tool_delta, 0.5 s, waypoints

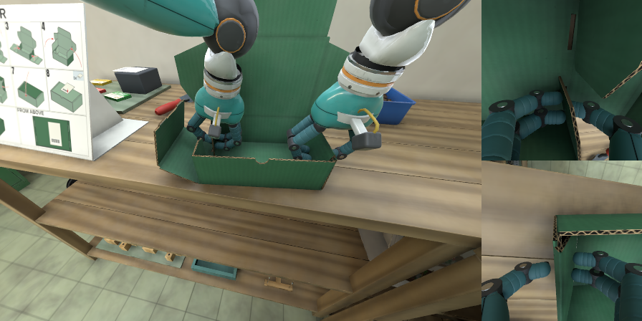R 147 206 252, -4 98 21, -100 -5 2, 25, tips 0 -22 128, 12 21 130, -12 19 130. L -61 224 327, -20 94 28, -97 -22 4, 0, tips 0 12 129, 12 -7 131, -12 -2 127. Base. Head 4 40. Camera 240, 0 65 76, 100 0 0

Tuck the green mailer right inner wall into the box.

R499499501499500500479t500506498i500494499m500491498 L499499500500500500501t500482490i500513492m500510494 B500500500 E500499
